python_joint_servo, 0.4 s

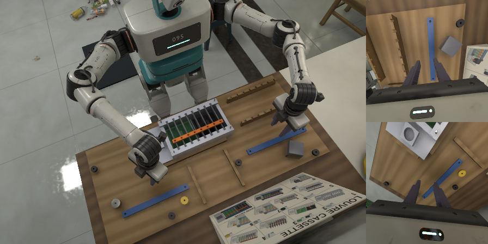R joints 118 29 -124 65 -70 90 -91, 573 -313 132, -1 -20 -98, 88 47 -11, 44. L joints 96 27 -86 57 91 -100 -57, 596 234 103, -2 0 -100, 100 5 -2, 44. Torso joints 299. Base. Camera 842 -220 1006, -43 12 -89, 39 92 -7
right.servo_j([2.066, 0.514, -2.170, 1.137, -1.218, 1.571, -1.593])
right.gripper.move(0.044)
left.servo_j([1.676, 0.476, -1.495, 0.997, 1.591, -1.739, -0.993])
left.gripper.move(0.044)
torso.move(0.299)
base.move(0.000, 0.000, 0.000)

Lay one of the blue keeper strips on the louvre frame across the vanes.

right.servo_j([1.819, 0.303, -2.154, 0.679, -1.312, 1.542, -1.294])
left.servo_j([1.608, 0.430, -1.510, 0.879, 1.544, -1.656, -1.140])
